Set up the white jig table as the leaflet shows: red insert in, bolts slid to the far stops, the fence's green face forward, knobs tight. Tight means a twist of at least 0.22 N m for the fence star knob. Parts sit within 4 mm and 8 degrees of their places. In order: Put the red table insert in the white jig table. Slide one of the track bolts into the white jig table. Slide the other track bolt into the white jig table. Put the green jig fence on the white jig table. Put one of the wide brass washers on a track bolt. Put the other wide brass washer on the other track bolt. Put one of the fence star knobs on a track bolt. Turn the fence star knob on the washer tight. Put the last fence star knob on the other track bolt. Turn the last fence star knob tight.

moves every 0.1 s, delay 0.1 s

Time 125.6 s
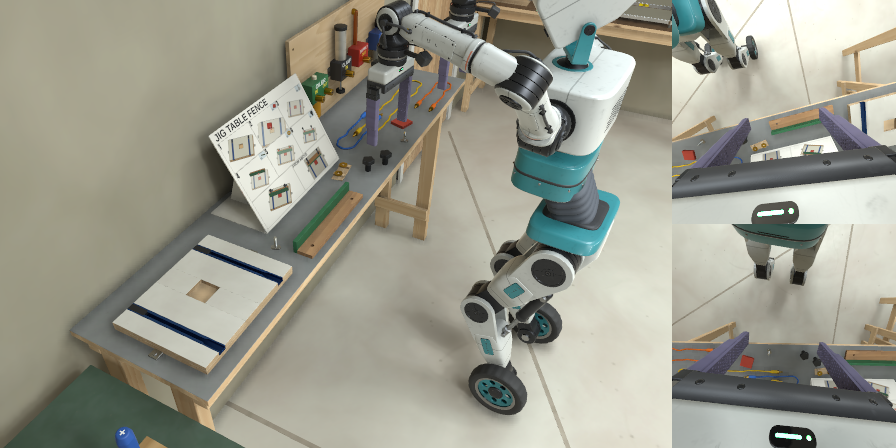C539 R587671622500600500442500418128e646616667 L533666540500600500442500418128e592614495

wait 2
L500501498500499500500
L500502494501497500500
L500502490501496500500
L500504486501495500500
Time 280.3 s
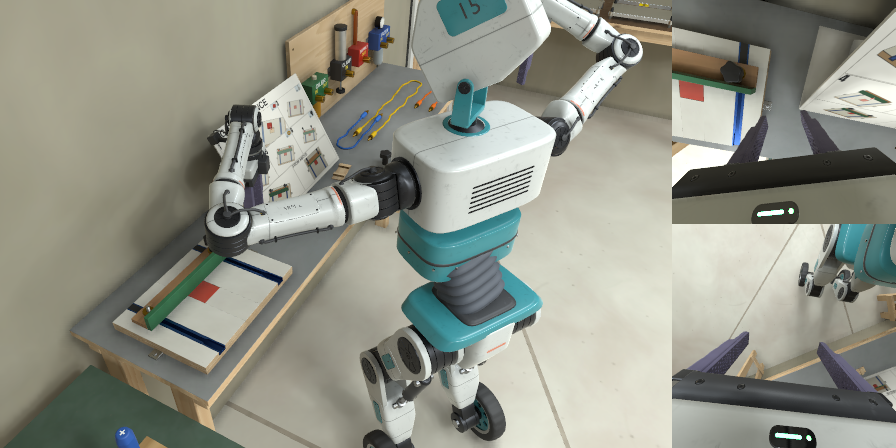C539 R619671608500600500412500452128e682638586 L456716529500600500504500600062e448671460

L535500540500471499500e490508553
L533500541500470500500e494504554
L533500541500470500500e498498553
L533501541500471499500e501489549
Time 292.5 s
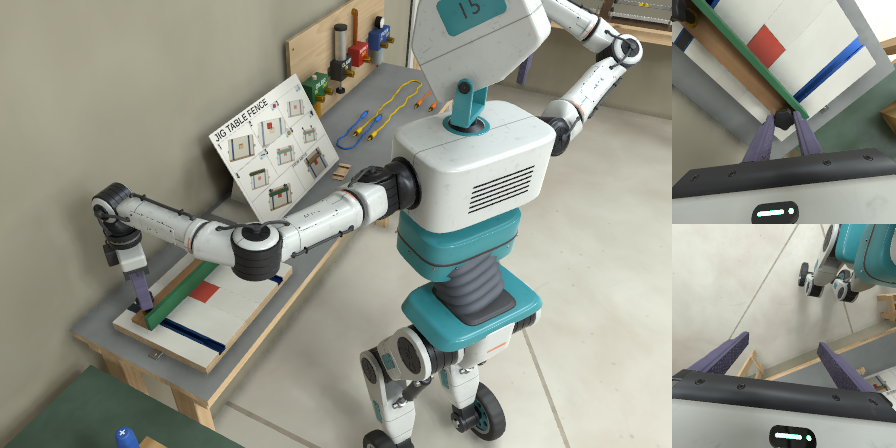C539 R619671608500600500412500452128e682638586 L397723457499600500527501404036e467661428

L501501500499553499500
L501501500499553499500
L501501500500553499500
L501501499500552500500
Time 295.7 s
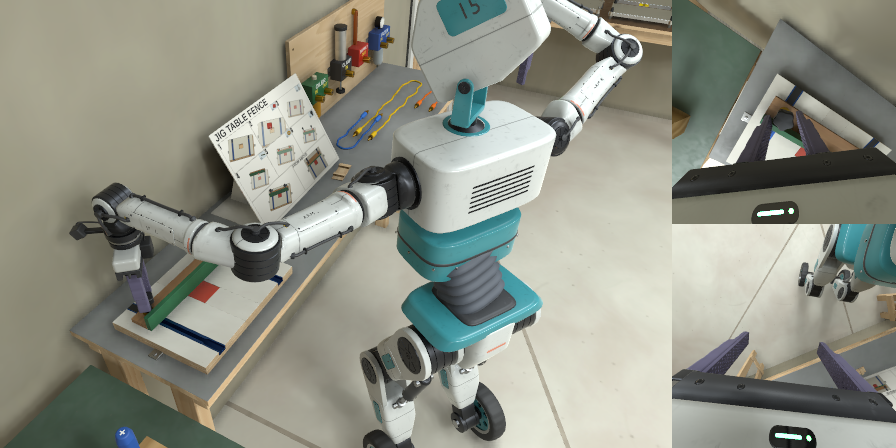C539 R619671608500600500412500452128e682638586 L398723457500600500459500591046e467662428

L500500500500448500500
L500500500500448500500
L500500500500448500500
L500500500500448500500
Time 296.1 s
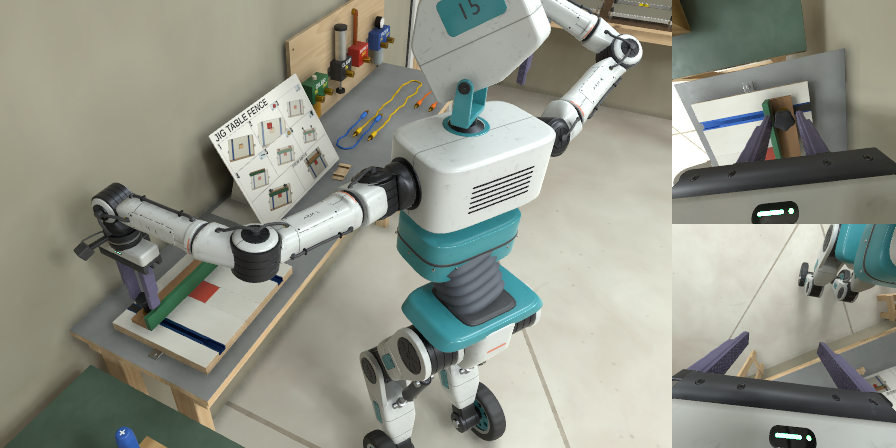C539 R619671608500600500412500452128e682638586 L398724457500600500406500533046e467662428

L500500500500447500500
L500500500500448500500
L500500500500448500500e501502499
L500500500500448500500
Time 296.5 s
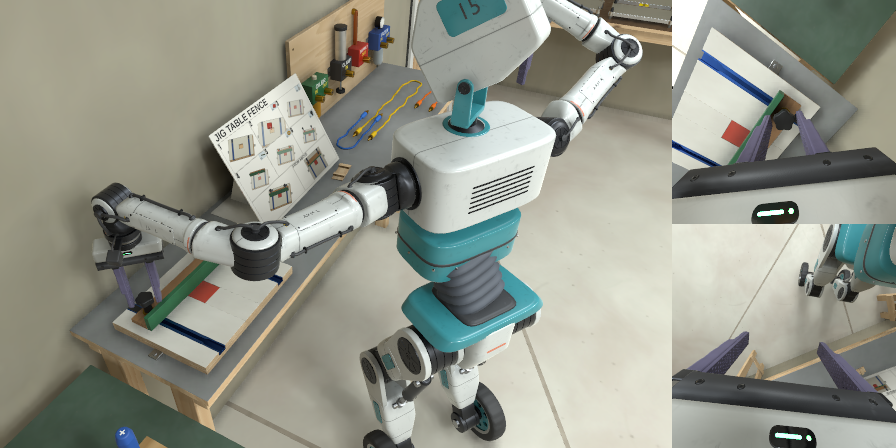C539 R619671608500600500412500452128e682638586 L398724457500600500411500454046e467661428

L500500500500448500500
L500500500500448500500
L500500500500448500500
L500500500500448500500
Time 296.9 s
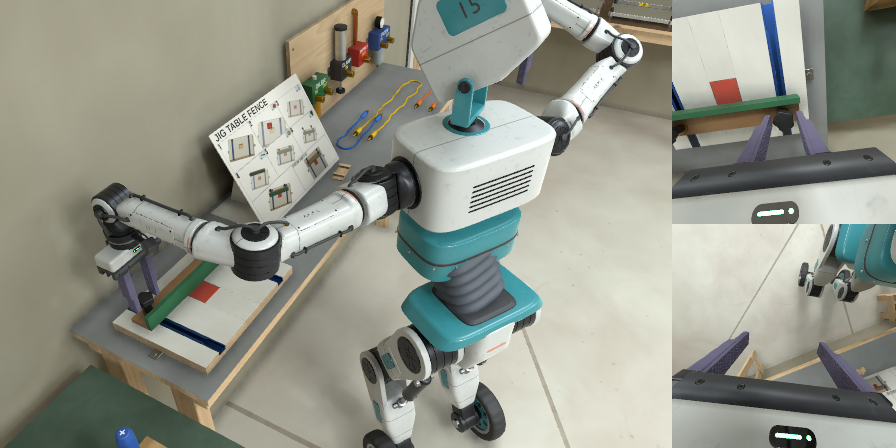C539 R619671608500600500412500452128e682638586 L398723457500600500471500404046e467661428

L500500500501447500500
L500500500501447500500e501502499
L500500500500448500500
L500500501500448500500
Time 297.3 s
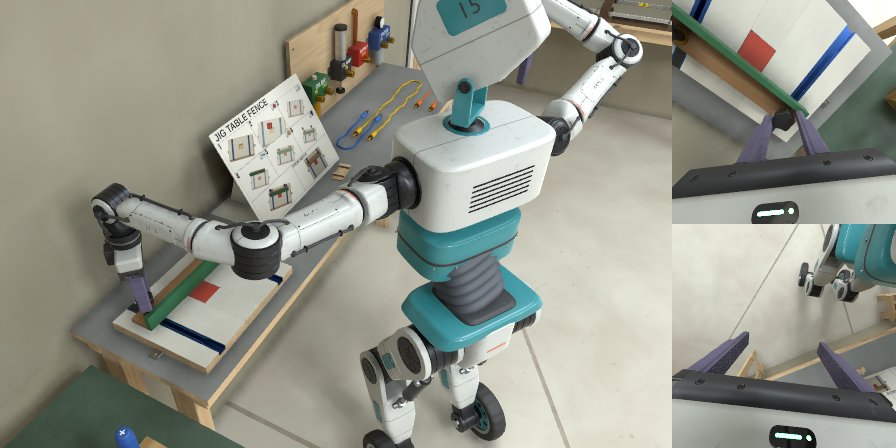C539 R619671608500600500412500452128e682638586 L398724457500600500550500413046e467661428

L500500501500448500500
L500500500500448500500
L500500500500448500500
L500500500501448500500
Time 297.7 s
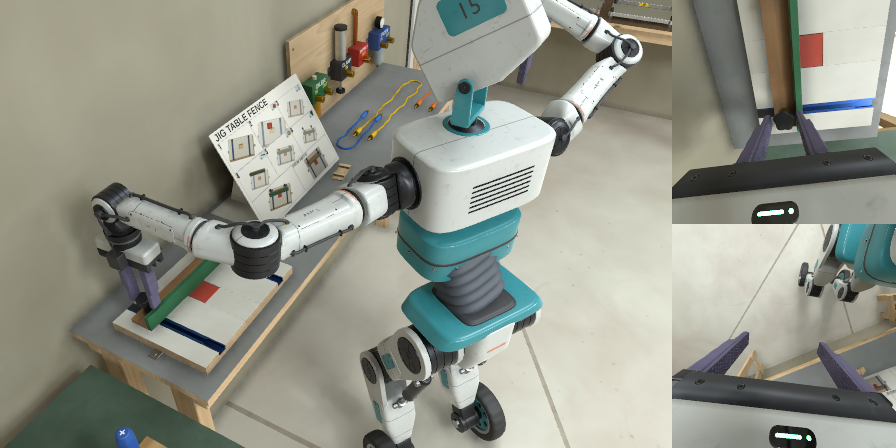C539 R619671608500600500412500452128e682638586 L398724457500600500597500476046e467660429

L500500499501448500500e502502498
L500500499500448500500
L500500500500451500500
L500500501500470500500
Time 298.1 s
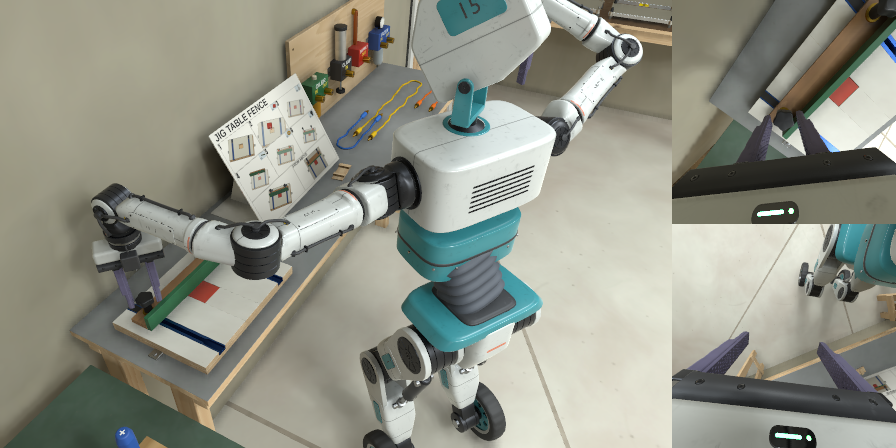C539 R619671608500600500412500452128e682638586 L398724457500600500585500553046e467660428

L500500500500490500500
hold
L500500500500501500460
L500500500500501500460
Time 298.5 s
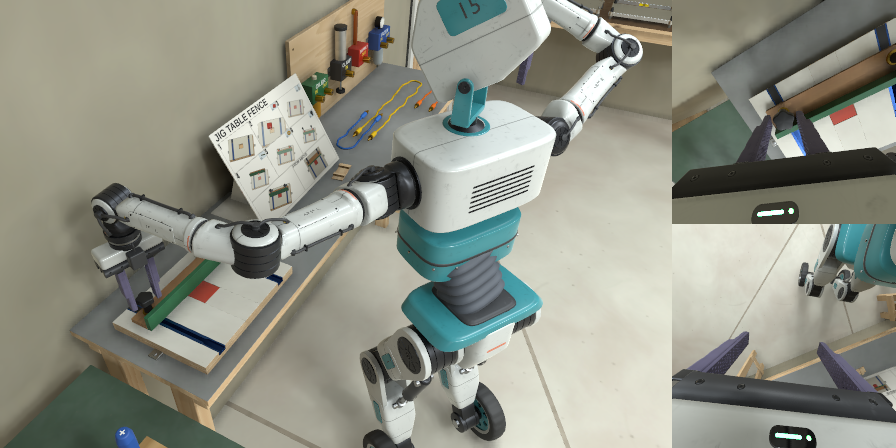C539 R619671608500600500412500452128e682638586 L398724457500600500574500567046e467660428

L500500500500500500460
hold
hold
L500500500500500500490
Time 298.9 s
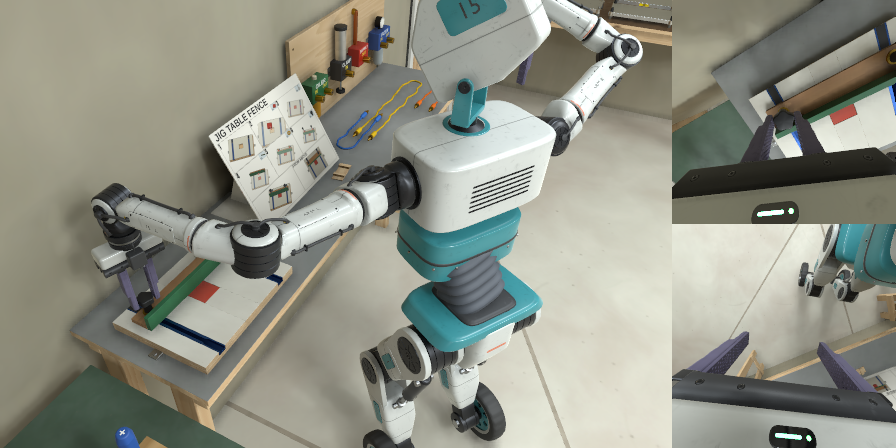C539 R619671608500600500412500452128e682638586 L398724457500600500574500567036e467660428

L500500500500500500490
L500500500500500500490
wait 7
L500500500500522500500
L500500500500545500500
L500500500500552500500
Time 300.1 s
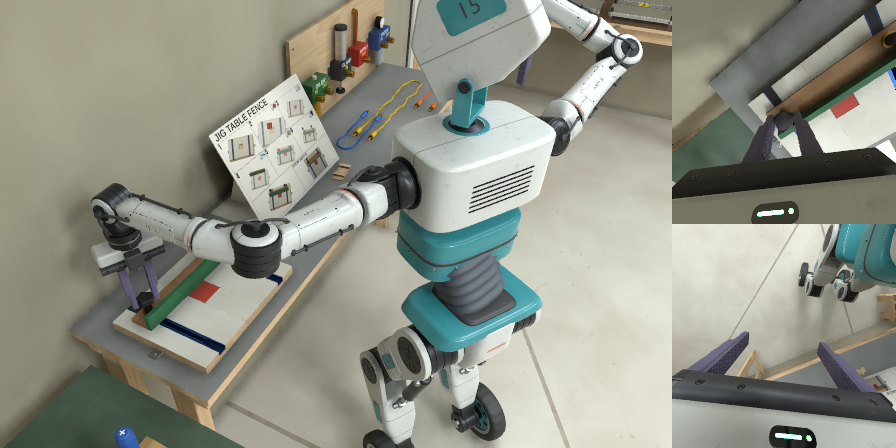C539 R619671608500600500412500452128e682638586 L398724457500600500592500538036e467660428

L500500500500552500500
L500500500500552500500
L500500500500552500500e501504499
L500500500500553500500
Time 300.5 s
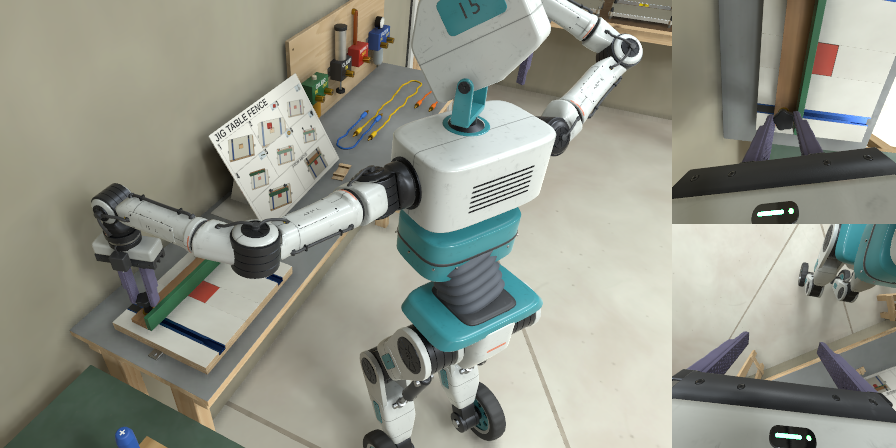C539 R619671608500600500412500452128e682638586 L398724457500600500592500460036e467660428

L500500500500553500500
L500500500500552500500
L500500500500552500500
L500500500500552500500
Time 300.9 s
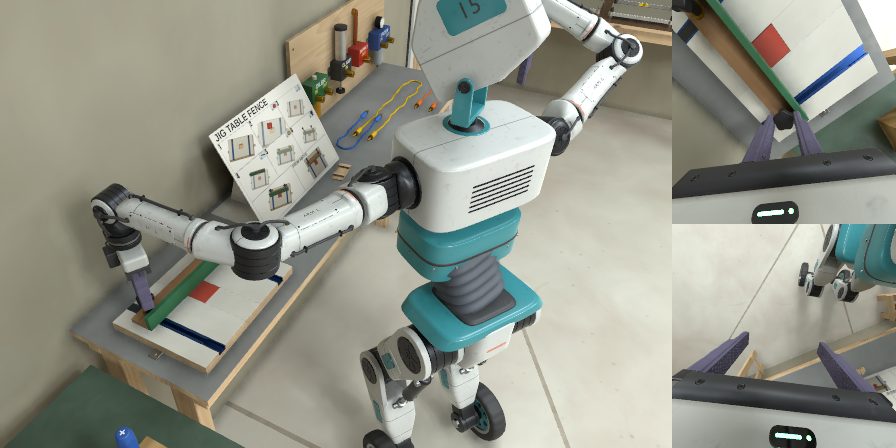C539 R619671608500600500412500452128e682638586 L398724457500600500534500406036e467661428

L501500500500552500500
L501500500500553500500
L501500500500553500500e499505500
L500499500500552500500
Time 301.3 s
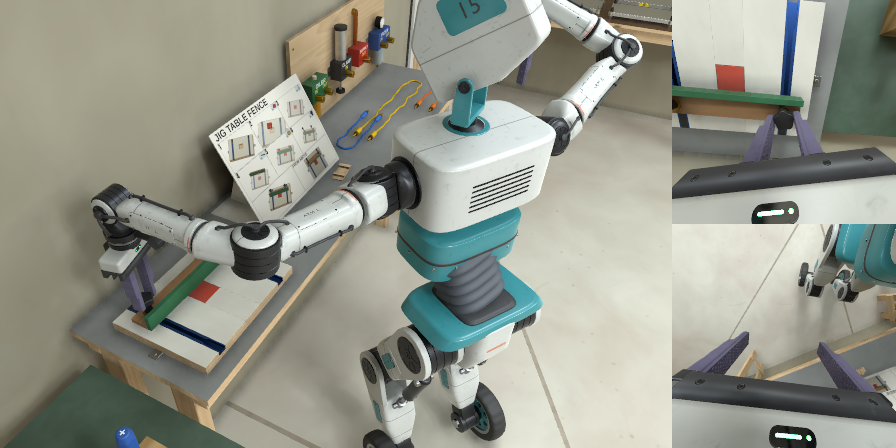C539 R619671608500600500412500452128e682638586 L398724457500600500455500411036e467661428

L500499500499552500500
L500500500499552500500
L501500500500552500500
L500500500500552500500
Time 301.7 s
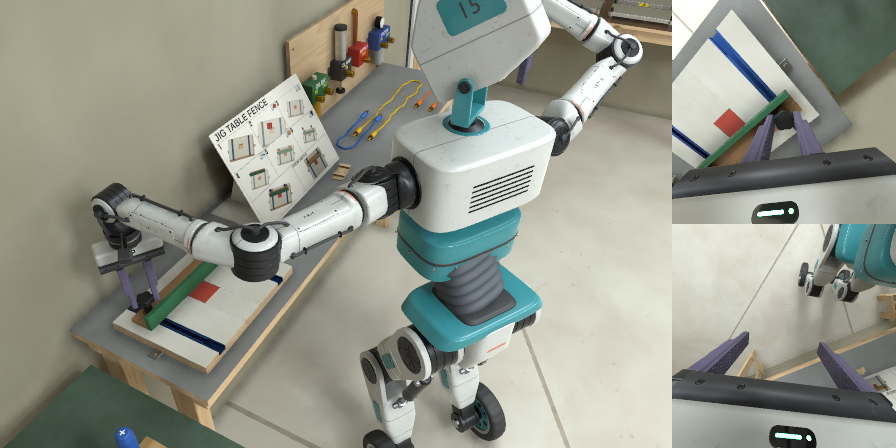C539 R619671608500600500412500452128e682638586 L398724457500600500405500470036e467661428

L500500500500553500500
L500500500500553500500
L500499500500552500500
L500499500500552500500e500502500
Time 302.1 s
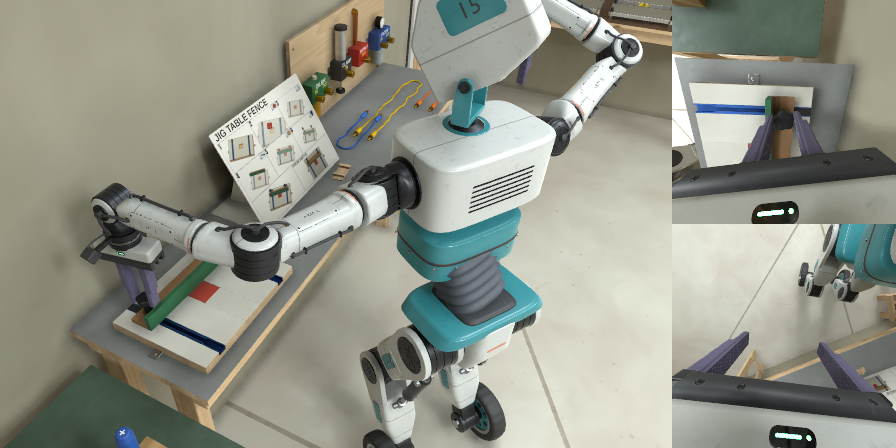C539 R619671608500600500412500452128e682638586 L398724457500600500413500548036e467661428

L500500500500552500500
L500500500500552500500
L500500500500552500500
L500500500500553500500
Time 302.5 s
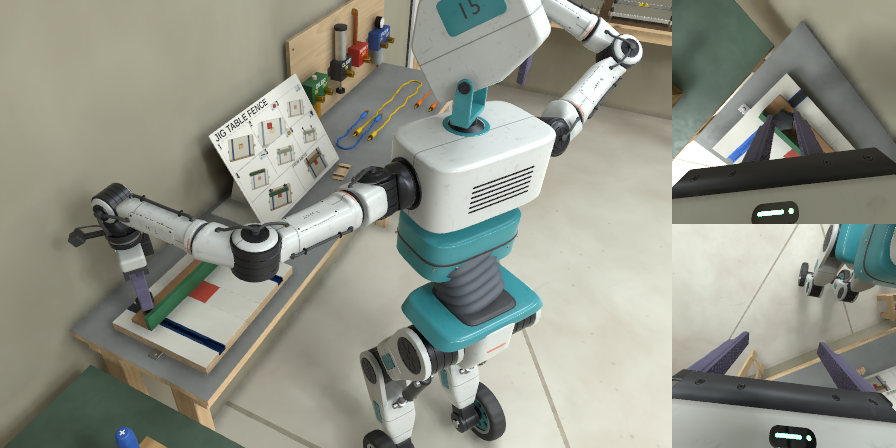C539 R619671608500600500412500452128e682638586 L398724457500600500474500597036e467662428

L500500500500549500500
L500499500500530500500e501504499
hold
hold
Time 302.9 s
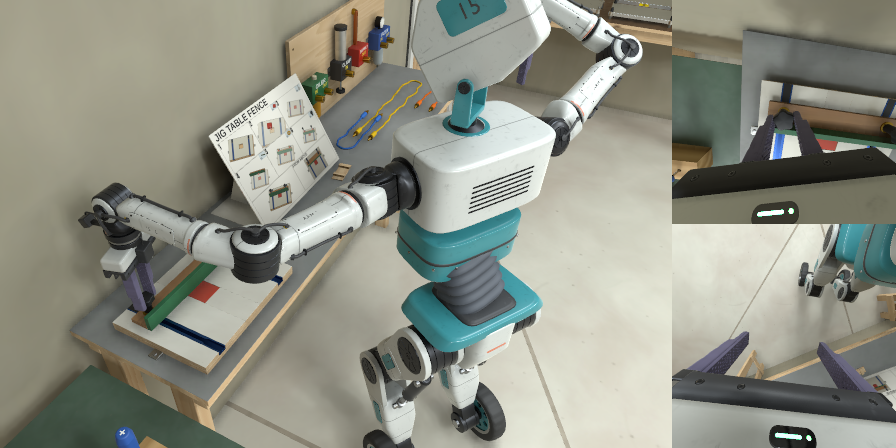C539 R619671608500600500412500452128e682638586 L398724457500600500521500598036e467663428

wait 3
L500499499
hold
hold
L500499499500500500510
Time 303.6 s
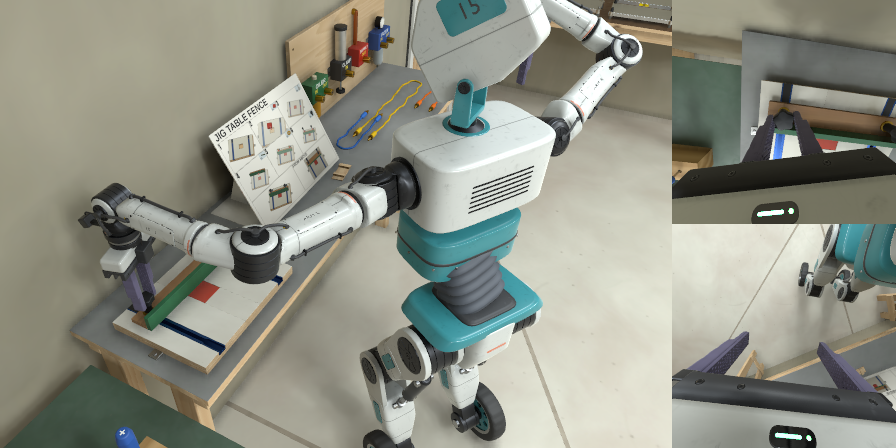C539 R619671608500600500412500452128e682638586 L398724457500600500521500598036e467663428

hold
hold
hold
L500500500500488500500
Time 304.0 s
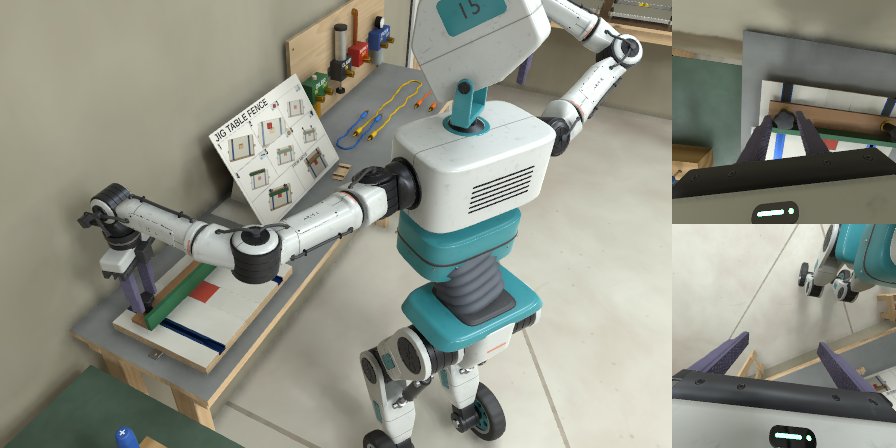C539 R619671608500600500412500452128e682638586 L398723457500600500521500598046e467663428

L500500501500467500500
L500500500500453500500
L501500500500449500500
L500500500500448500500
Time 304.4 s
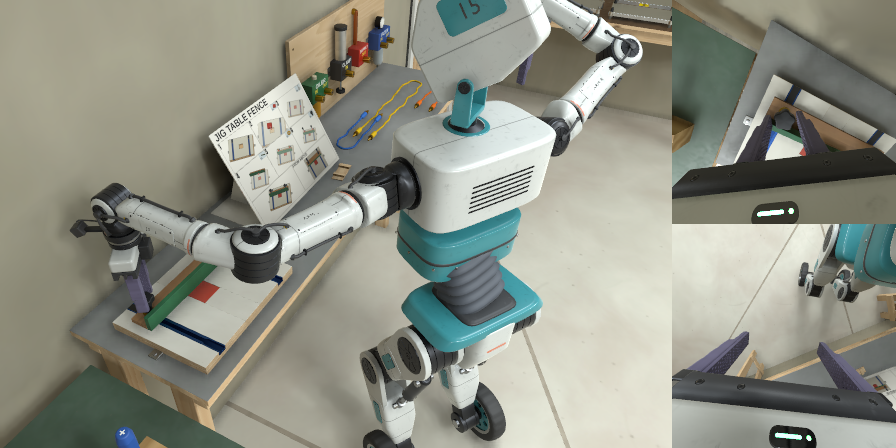C539 R619671608500600500412500452128e682638586 L398723457500600500468500595046e467662428

L500500500500447500500
L500500500500447500500
L500500500500448500500e499503500
L500500500500448500500
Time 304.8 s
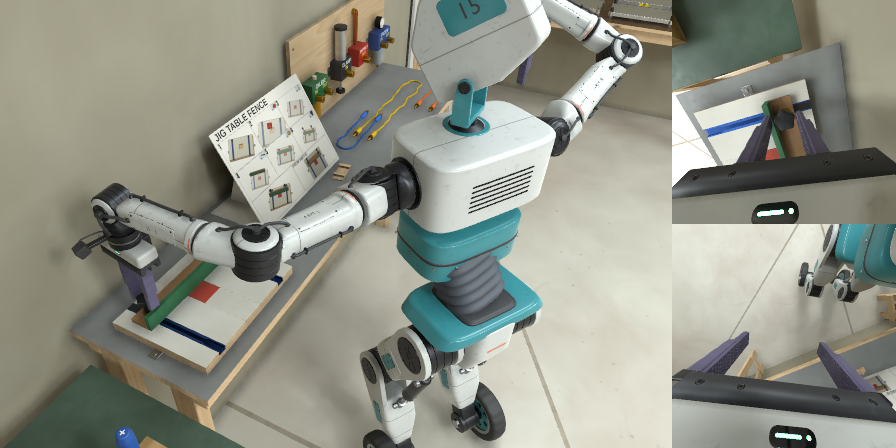C539 R619671608500600500412500452128e682638586 L398723457500600500409500542046e467662428

L500500500500448499500
L501500500500448499500
L500500501500448500500
L500500500500448500500
